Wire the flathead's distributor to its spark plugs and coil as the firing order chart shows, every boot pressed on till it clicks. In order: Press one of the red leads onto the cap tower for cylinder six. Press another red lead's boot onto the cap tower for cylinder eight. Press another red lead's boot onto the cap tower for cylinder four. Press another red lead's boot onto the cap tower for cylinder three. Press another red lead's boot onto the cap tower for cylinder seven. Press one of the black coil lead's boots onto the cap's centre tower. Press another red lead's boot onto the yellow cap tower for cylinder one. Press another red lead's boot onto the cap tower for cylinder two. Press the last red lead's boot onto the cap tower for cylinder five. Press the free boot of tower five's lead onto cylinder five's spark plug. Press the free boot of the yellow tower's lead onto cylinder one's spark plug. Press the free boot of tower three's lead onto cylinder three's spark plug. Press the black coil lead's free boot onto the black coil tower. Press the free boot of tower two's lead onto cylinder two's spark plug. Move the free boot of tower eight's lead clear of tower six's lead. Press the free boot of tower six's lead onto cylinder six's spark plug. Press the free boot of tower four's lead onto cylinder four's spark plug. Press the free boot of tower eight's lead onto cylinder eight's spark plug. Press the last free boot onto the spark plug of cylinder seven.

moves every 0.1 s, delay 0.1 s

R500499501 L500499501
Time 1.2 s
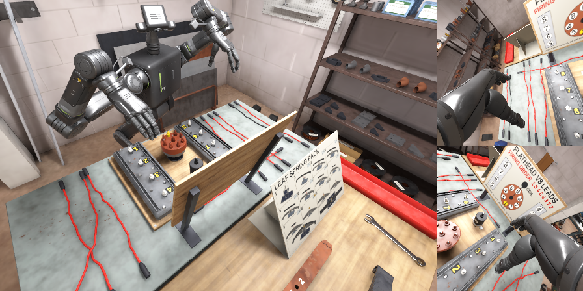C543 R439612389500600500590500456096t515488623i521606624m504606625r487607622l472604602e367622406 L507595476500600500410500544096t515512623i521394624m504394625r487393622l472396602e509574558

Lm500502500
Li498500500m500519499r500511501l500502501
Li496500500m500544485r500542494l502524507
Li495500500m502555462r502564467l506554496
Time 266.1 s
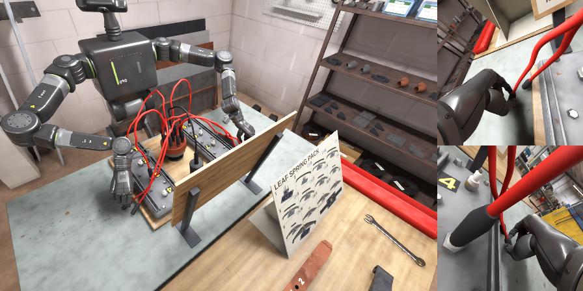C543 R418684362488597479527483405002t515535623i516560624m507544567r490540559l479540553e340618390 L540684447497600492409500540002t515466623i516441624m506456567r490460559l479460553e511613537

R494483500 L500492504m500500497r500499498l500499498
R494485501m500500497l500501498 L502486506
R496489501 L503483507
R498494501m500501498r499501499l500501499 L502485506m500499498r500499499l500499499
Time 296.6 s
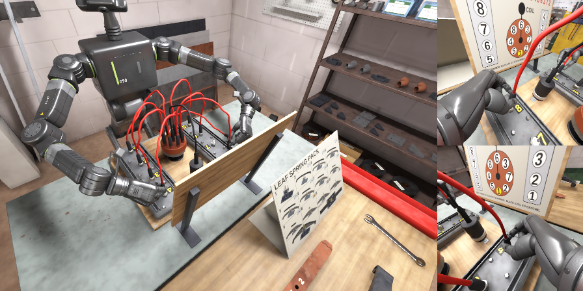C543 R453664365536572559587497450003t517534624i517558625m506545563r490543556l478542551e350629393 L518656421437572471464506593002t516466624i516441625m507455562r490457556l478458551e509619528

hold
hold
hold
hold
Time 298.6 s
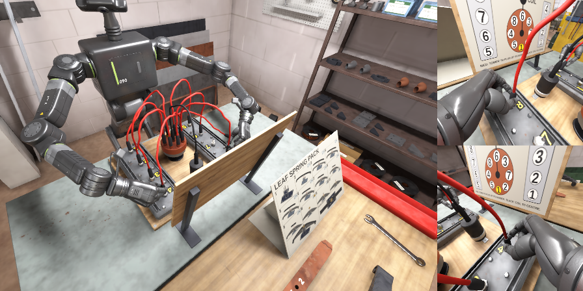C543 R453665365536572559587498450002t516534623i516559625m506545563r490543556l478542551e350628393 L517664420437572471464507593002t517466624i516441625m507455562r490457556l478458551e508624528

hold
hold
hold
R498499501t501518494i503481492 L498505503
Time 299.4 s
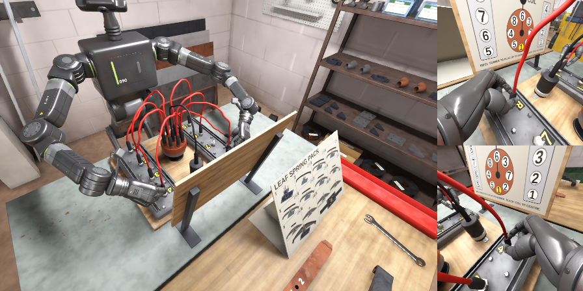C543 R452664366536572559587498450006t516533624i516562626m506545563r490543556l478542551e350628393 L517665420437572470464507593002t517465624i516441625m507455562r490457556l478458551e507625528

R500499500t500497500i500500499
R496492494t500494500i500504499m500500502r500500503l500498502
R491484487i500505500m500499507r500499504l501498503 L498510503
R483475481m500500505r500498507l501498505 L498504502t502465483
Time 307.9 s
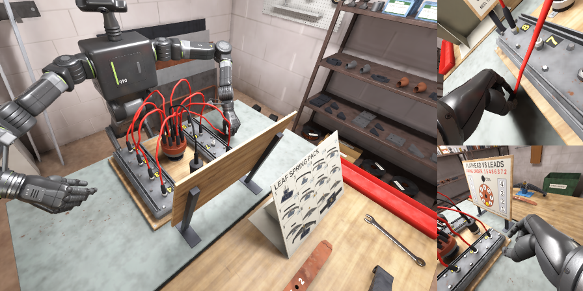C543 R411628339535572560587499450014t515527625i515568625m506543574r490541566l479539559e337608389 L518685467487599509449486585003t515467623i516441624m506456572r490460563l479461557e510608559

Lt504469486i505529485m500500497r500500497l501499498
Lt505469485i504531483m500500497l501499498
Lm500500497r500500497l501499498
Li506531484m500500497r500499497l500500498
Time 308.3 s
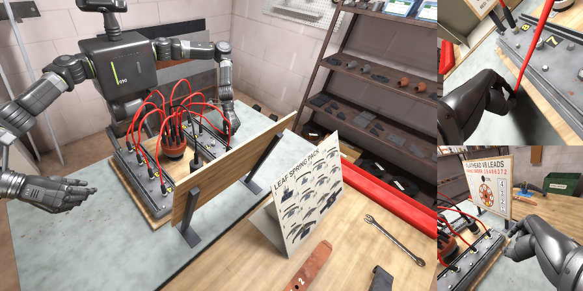C543 R411628339535572560587499450014t515527625i515568625m506543574r490541566l479539559e337608389 L518685467487599509449486585001t514466623i517441624m506456568r490460560l479460554e510608559

L500498501m500500497l500500498
L502492502m500500497r500499498l500500498
L505485503
L506483503
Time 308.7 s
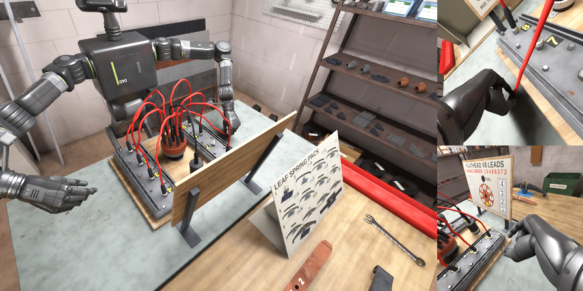C543 R411628339535572560587499450014t515527625i515568625m506543574r490541566l479539559e337608389 L519683467487599509449486585002t514465623i516441624m507456564r490459557l479460552e510607560

L505485503t506469485m500499499r500499499l500499499
L504490502
L502494501
Lr499499499
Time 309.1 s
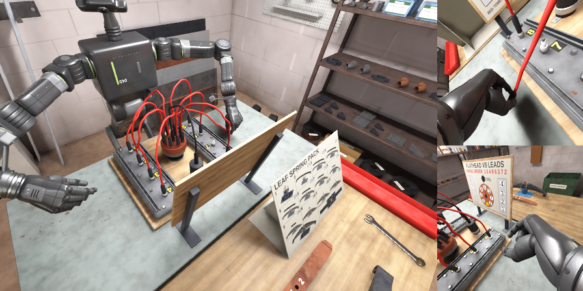C543 R411628339535572560587499450014t515527625i515568625m506543574r490541566l479539559e337608389 L521678468487599509449486585002t515466623i516441624m507455563r490458556l478459551e510606561

hold
hold
L498490498497501503500
L497480495494502507500
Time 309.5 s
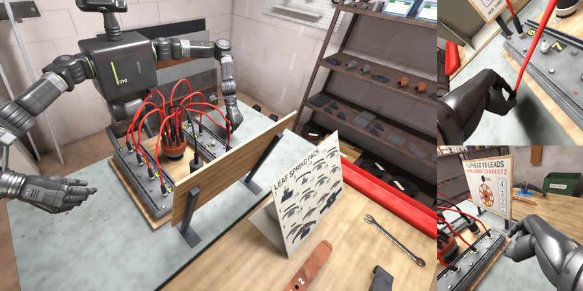C543 R411628339535572560587499450014t515527625i515568625m506543574r490541566l479539559e337608389 L521677468486599508450486585002t515466623i516441624m507455563r490458556l478459551e510606562

L497471491492502511500
L496467488491503513500e500492501
L493466484489503514500
L490469482489503514500
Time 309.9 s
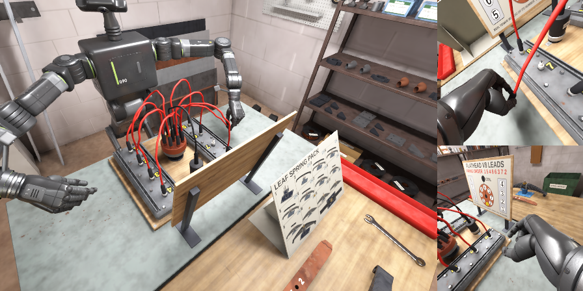C543 R411628339535572560587499450014t515527625i515568625m506543574r490541566l479539559e337608389 L518664462469595496455490589002t515466623i516441624m507455563r490458556l478459551e510603563

L486474480489503515500
L483477477489502515500
L480482474489502515500
L479485473489503514500
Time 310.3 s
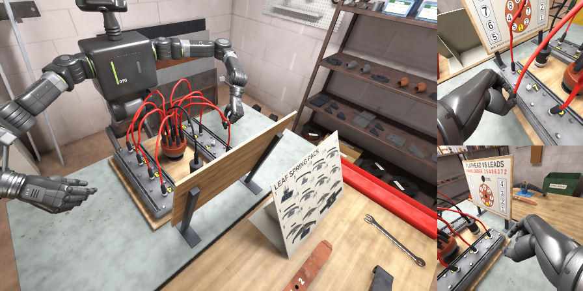C543 R411628339535572560587499450014t515527625i515568625m506543574r490541566l479539559e337608389 L511654452450585483460495591002t515466623i516441624m507455563r490458556l478459551e510605559

L479492474489503514500
L480500476490502513500
L484508482492502511500
L489512489495501507500
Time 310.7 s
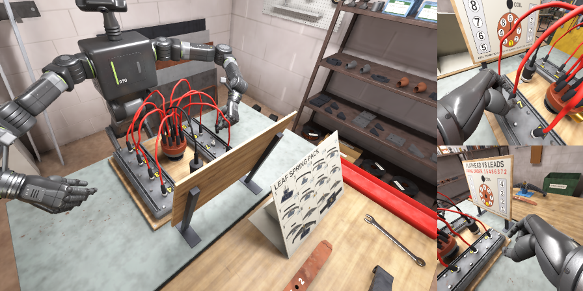C543 R411628339535572560587499450014t515527625i515568625m506543574r490541566l479539559e337608389 L503653441435571475464500593002t515466623i516441624m507455563r490458556l478459551e511612553

L494510495497500503500
L497504498
hold
L499499501
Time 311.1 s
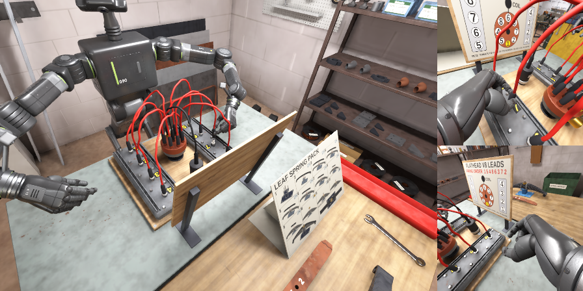C543 R411628339535572560587499450014t515527625i515568625m506543574r490541566l479539559e337608389 L501656439433569473464502593002t515466623i516441624m507455563r490458556l478459551e511615552

hold
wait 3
L500504501
L499508500e500502497
L499510500e500502497
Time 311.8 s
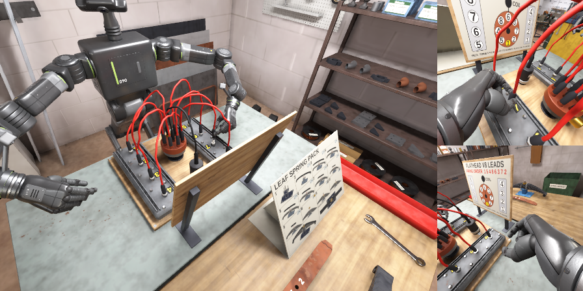C543 R411628339535572560587499450014t515527625i515568625m506543574r490541566l479539559e337608389 L501658439433569473464502593002t515466623i516441624m507455563r490458556l478459551e511615551

L499509501
L499510503
L499509503
L500508502
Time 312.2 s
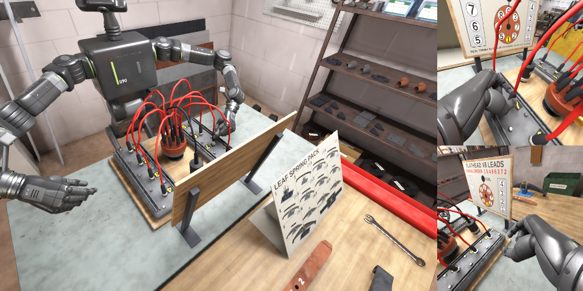C543 R411628339535572560587499450014t515527625i515568625m506543574r490541566l479539559e337608389 L501662440433569473464502593002t515466623i516441624m507455563r490458556l478459551e510617551

L500510502
hold
hold
hold
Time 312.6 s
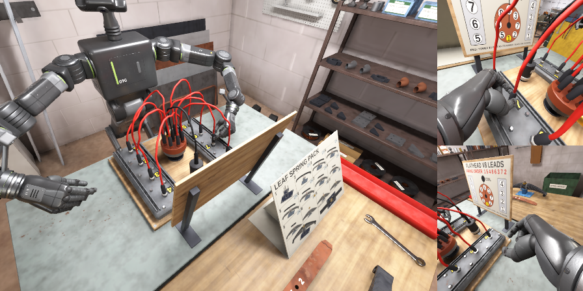C543 R411628339535572560587499450014t515527625i515568625m506543574r490541566l479539559e337608389 L501664439433569472464502593002t516466623i516441624m507455563r490458556l478459551e510618551

L499506503
L499508503
L499512503
L499515503
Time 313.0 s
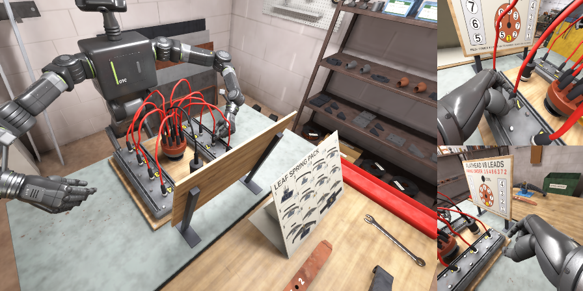C543 R410628339535572560587499450014t515527625i515568625m506543574r490541566l479539559e337608389 L501664439433568472464503593002t517465623i516441624m507455563r490458556l478459551e510619551

hold
L498510503
hold
L498509503
L499503503
L499498502
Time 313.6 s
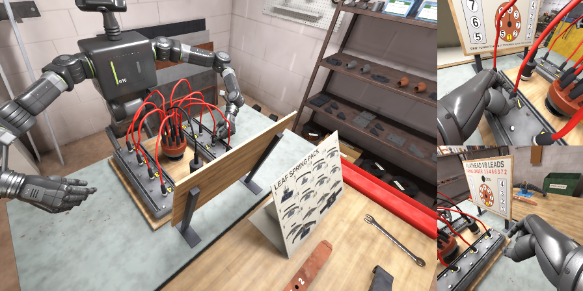C543 R410628340535572560587499450014t515527625i515568625m506543574r490541566l479539559e337608389 L501666439433568472464503593002t518465623i516441624m507455563r490458556l478459551e510619551

L499496502
L499496502
L499496502
hold
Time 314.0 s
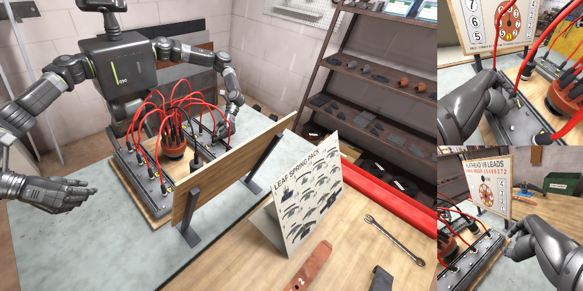C543 R411628339535572560587499450014t515527625i515568625m506543574r490541566l479539559e337608389 L501665439433569473464502593002t517465623i516441624m507455563r490458556l478459551e510619551

hold
hold
L500498502t502484494i503517493
L500499502t501500500i500501500
Lt500501500i500499500
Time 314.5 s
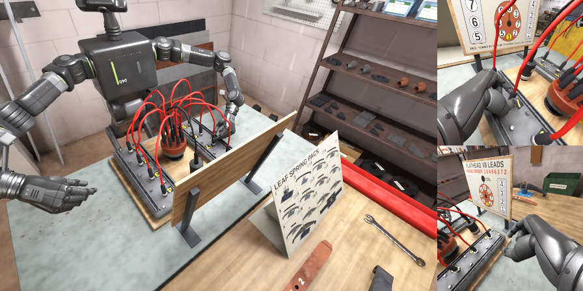C543 R411628339535572560587499450014t515527625i515568625m506543574r490541566l479539559e337608389 L501665439433569473464502593003t516466623i516440625m507455563r490458556l478459551e510619551

Lt500501500i500499500
L500500501t500502500i500499500
Lt500503500i500499500
Lt500504500i500497500
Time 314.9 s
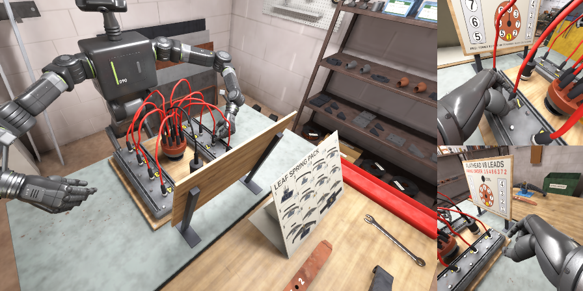C543 R411628339535572560587499450014t515527625i515568625m506543574r490541566l479539559e337608389 L501665440433569473464502593007t516468623i515437625m507455563r490458556l478459551e510619551

hold
L499499501t500503500m500500502r500501502l500501501
Lm500500506r501503503l501503503
Lt499502501i499499500m500502507r500502506l501502505
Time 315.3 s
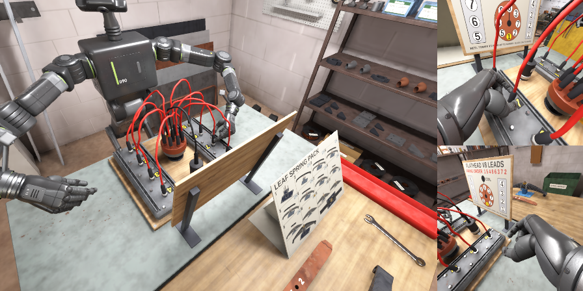C543 R411628339535572560587499450014t515527625i515568625m506543574r490541566l479539559e337608389 L501665440433569473464502593012t516472623i515434625m507456565r490459558l478460552e510619551

L501497502m500501507r500501504
L509490504i500499500m500500505r500500503
L518482509m500500502r500500502l500500502
L527476517m499500502r500500502e501489510
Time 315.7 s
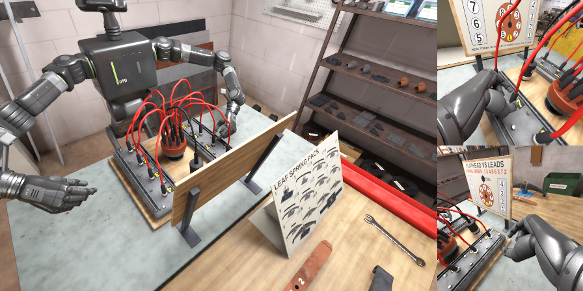C543 R411628339535572560587499450014t515527625i515568625m506543574r490541566l479539559e337608389 L505662441433569473464502593013t515473624i515433625m507457572r490460562l479461556e510618552

L532473525r500500502l500500502e501487513
L537471532r500500502e500488516
L538473536r500500502l500500502e499491516
L539474538r500500502e498491516
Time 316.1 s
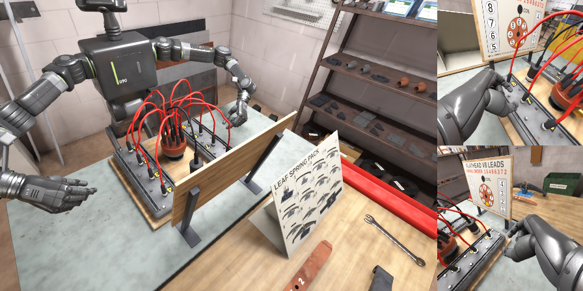C543 R411628339535572560587499450014t515527625i515568625m506543574r490541566l479539559e337608389 L519651453433569473464502593013t515473624i515433625m506457573r490460565l478461558e510613559

L539474538e499492511
L538475536e500492506
L534477533e501491502
L527481527
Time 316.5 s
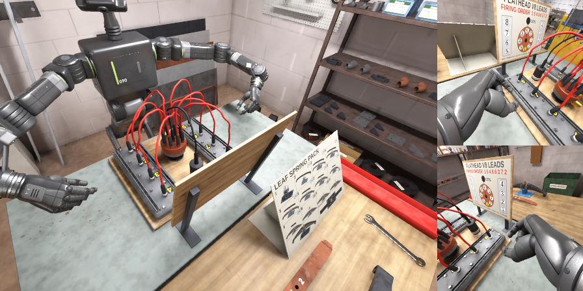C543 R411628340535572560587499450014t515527625i515568625m506543574r490541566l479539559e337608389 L535641468433569473464502593013t515473624i515433625m506457573r490460566l478461559e509609563

L517487518
L507494509
hold
L499499500
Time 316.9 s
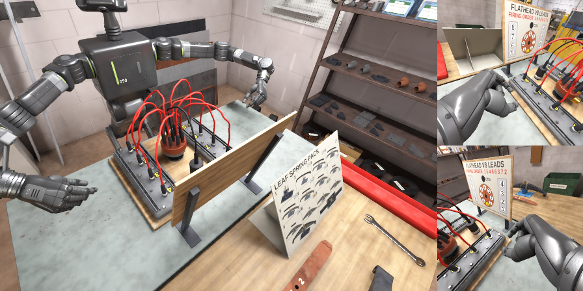C543 R411628340535572560587499450014t515527625i515568625m506543574r490541566l479539559e337608389 L540638473433569473464502593013t515473624i515433625m506457573r490460566l478461559e509608563

hold
hold
hold
hold
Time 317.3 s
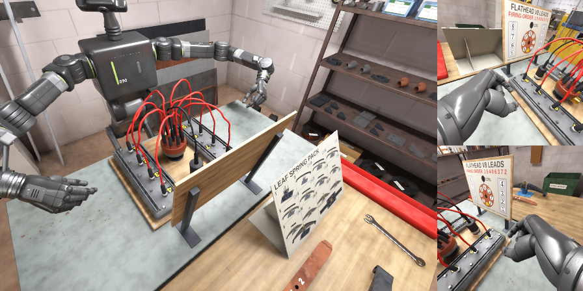C543 R411628339535572560587499450014t515527625i515568625m506543574r490541566l479539559e337608389 L540638473433569473464502593013t515473624i515433625m506457573r490460566l478461559e509608563

hold
hold
hold
hold
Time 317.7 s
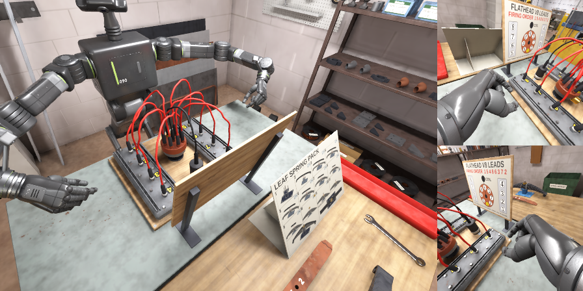C543 R411628340535572560587499450014t515527625i515568625m506543574r490541566l479539559e337608389 L540638473433569473464502593013t515473624i515433625m506457573r490460566l478461559e509608563

done
